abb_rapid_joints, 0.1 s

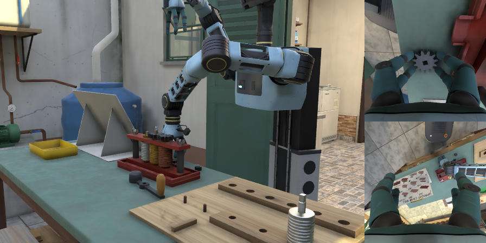R joints -9 147 49 83 -31 114 128, 350 -219 530, 0 0 -100, 0 100 0, 112, tips 19 -66 131, 19 66 131, -19 66 131, -19 -66 131. L joints 103 -5 -127 85 -71 54 105, 412 -58 23, 0 0 -100, 91 42 0, 42, tips 19 29 130, 19 -29 131, -19 -29 131, -19 29 131. Torso joints 742. Base. Camera 781 1183 363, -31 -94 -15, -95 31 0
T_ROB_R: MoveAbsJ [-8.6,146.6,48.7,83.1,-31.0,114.0,127.5], vmax, fine, tool0;
T_ROB_R: g_MoveTo 111.7;
T_ROB_R: Set_thumb [18.6,-65.8,131.2];
T_ROB_R: Set_index [18.6,65.7,131.2];
T_ROB_R: Set_middle [-18.6,65.7,131.2];
T_ROB_R: Set_ring [-18.6,-65.7,131.2];
T_ROB_L: MoveAbsJ [102.7,-5.4,-127.0,84.8,-70.6,54.3,104.8], vmax, fine, tool0;
T_ROB_L: g_MoveTo 41.8;
T_ROB_L: Set_thumb [19.3,29.0,130.4];
T_ROB_L: Set_index [18.6,-29.0,130.7];
T_ROB_L: Set_middle [-18.6,-29.1,130.8];
T_ROB_L: Set_ring [-18.6,29.1,130.8];
Set_torso [742.1];
Set_base [0.0,0.0,0.0];

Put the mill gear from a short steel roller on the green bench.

T_ROB_L: MoveAbsJ [108.3,-2.1,-123.1,88.6,-67.6,58.5,103.9], vmax, fine, tool0;
T_ROB_L: g_MoveTo 56.1;
T_ROB_L: Set_thumb [18.4,36.9,130.4];
T_ROB_L: Set_index [18.6,-36.3,130.7];
T_ROB_L: Set_middle [-18.6,-37.0,130.9];
T_ROB_L: Set_ring [-18.6,37.0,130.8];
